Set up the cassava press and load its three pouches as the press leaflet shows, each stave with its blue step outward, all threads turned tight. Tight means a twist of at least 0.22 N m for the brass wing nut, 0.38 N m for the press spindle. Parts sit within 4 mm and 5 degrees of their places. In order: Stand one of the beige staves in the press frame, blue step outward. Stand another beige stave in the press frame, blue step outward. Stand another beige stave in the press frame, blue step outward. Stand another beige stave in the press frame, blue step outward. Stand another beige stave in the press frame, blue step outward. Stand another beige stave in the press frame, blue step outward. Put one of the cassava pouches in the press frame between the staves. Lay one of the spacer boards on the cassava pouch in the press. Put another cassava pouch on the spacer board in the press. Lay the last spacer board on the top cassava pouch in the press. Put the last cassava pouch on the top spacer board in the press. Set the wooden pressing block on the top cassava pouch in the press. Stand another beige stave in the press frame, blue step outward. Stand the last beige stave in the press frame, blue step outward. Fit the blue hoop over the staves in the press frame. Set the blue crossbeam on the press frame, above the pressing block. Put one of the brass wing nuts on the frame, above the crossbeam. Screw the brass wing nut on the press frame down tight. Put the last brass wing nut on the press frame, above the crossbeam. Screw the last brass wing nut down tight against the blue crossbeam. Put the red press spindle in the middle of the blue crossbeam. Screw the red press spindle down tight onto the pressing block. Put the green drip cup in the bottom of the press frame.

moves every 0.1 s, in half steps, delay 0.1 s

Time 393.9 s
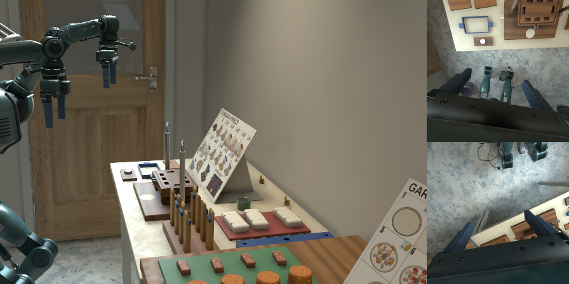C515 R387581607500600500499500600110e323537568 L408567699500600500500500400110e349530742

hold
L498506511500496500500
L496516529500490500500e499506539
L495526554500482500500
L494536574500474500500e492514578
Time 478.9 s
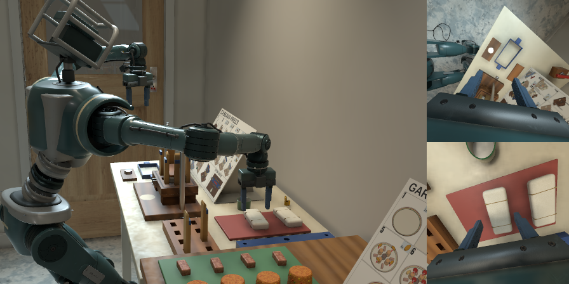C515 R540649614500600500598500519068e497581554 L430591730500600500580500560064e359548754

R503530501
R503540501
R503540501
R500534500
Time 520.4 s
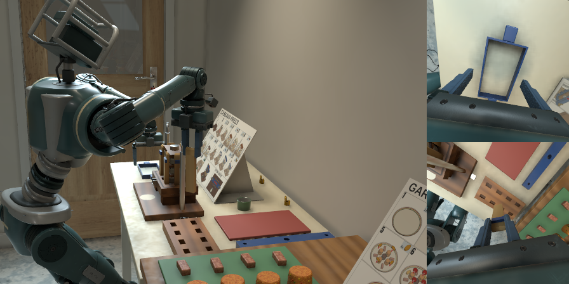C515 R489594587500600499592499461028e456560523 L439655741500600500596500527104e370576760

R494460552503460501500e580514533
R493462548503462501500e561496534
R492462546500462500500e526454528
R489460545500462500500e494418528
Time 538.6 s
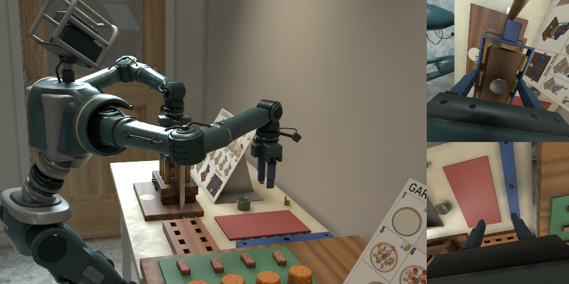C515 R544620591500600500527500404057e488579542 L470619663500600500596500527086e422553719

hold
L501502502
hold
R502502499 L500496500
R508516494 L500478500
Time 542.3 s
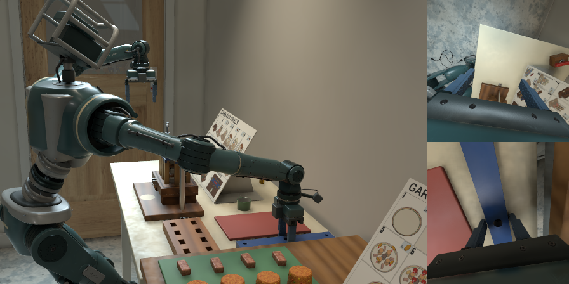C515 R560662579500600499525499403042e494588550 L430590749500600500596500527098e358556757

hold
hold
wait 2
R491484508500496500500
R481466518500490500500
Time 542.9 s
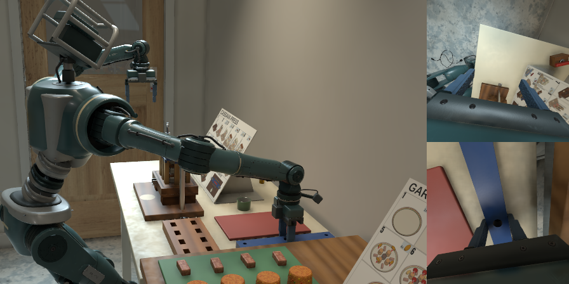C515 R559661579500600499526499403042e493587550 L431590749500600500596500527098e358556757

R464446536502482499500
R446432553502474499500
R436428562500468500500
R436430562500466500500
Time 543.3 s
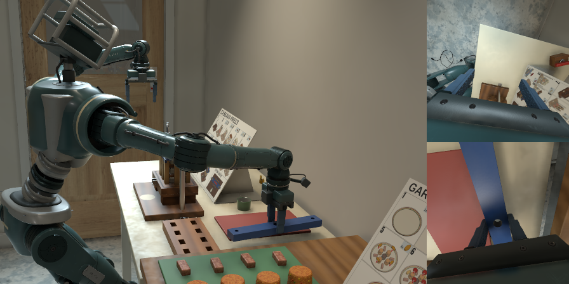C515 R549650589500600499542499409042e490584545 L431590749500600500596500527098e358556757

R435432565501466502500
R434432563501466502500
R435432565500466500500e504486502
R434432563500466500500e509486506
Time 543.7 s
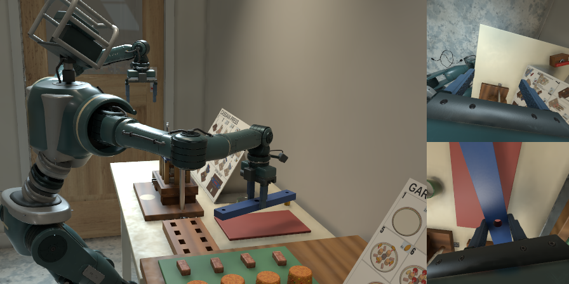C515 R537638600500600499561500421042e489582543 L431590749500600500596500527098e358556757

R433430566500466500500e513488513
R432432564500466500500e514492522
R432432564500466500500e519488528
R434432563501466502500e522482533
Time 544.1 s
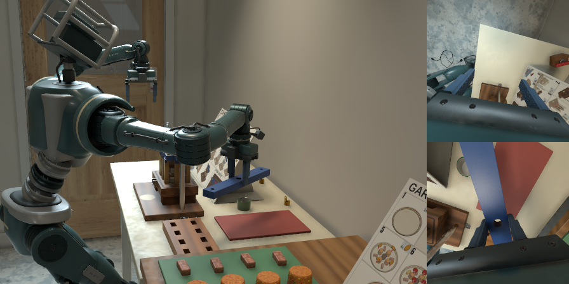C515 R522624615501600499581499441042e492579548 L431590749500600500596500527098e358556757

R434434563501468502500e527482540
R434432563500466500500
R434432563500466500500
R435434565500466500500
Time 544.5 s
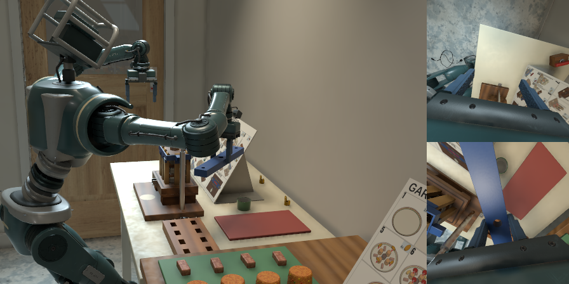C515 R508610628500600499593499462042e498576557 L431590749500600500596500527098e358555757

R433436566500466500500
R432438564500466500500e523458567
R431444565500464500500e515444567 L500500500
R429454566500464500500e508436569
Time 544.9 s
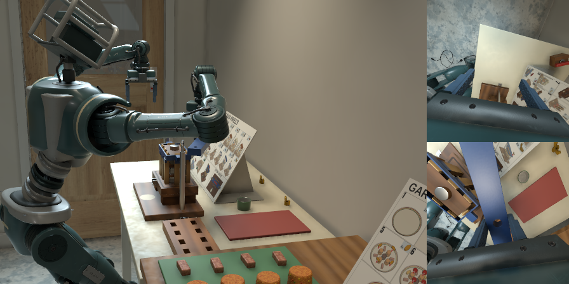C515 R494598642501600499599499487042e503567572 L431590749500600500596500527098e358555757

R428466569500464500500e506448578
R428476569501464502500e504462579
R429488566501464502500e502474583
R434494563502466499500e500482579
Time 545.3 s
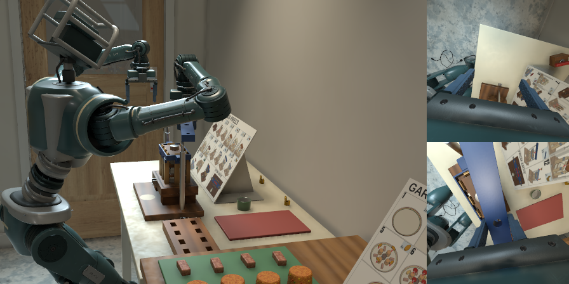C515 R479594656500600499599500514042e504559589 L431590749500600500596500527098e358555757

R448498549500474500500e497488564
R464496533501482502500e496492544
R484496516e498496518
Re499498506
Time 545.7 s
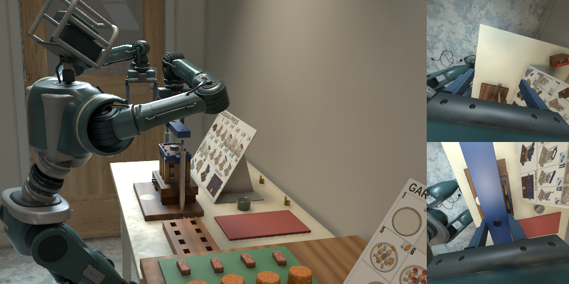C515 R471594664500600500596500528042e503557599 L431590749500600500596500527098e358555757

hold
hold
R502502496501502502500
R504510492501504502500
R504516492
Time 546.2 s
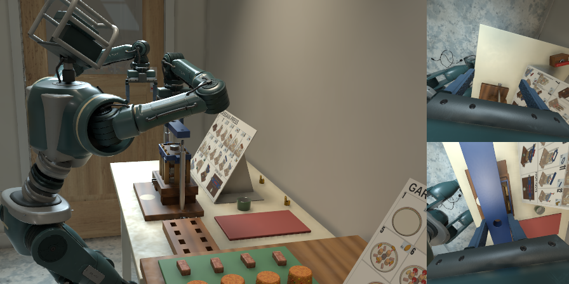C515 R471595663499600500596501526042e504558598 L431590749500600500596500527098e358556757

R502518496
R500520500
R500520500501500502500
R503512498
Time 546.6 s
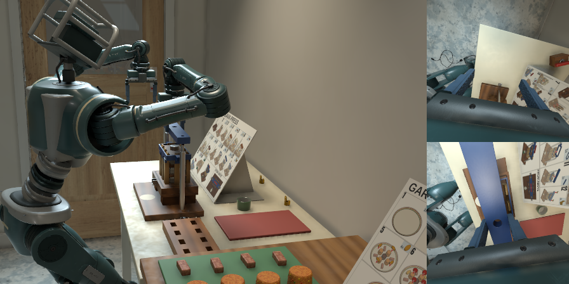C515 R472599663499600500597501526042e504560597 L431590749500600500596500527098e358556757

R505502497
R497498499
R492498503499500498500
R492496498
